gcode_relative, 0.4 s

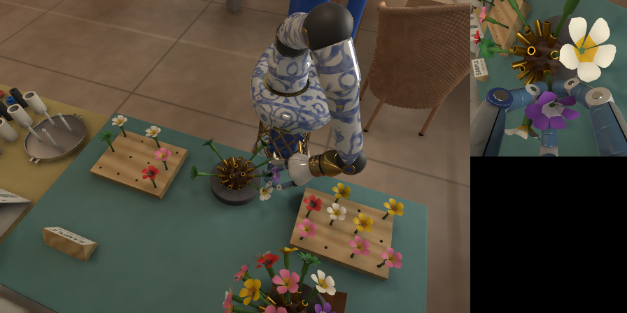R 408 47 103, 6 -80 -60, -4 60 -80, 8, tips 0 -10 146, 11 7 146, -11 7 146. Base. Camera 899 138 867, -55 -22 -81, -36 93 -1

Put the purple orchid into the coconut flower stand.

G91 G1 X-0.8 Y5.1 Z-5.3 A-0.2 B-0.1 C0.0 S12.1
M100 (thumb) 0.0 -7.7 2.5
M100 (index) 12.1 5.1 5.4
M100 (middle) -10.7 4.3 4.6
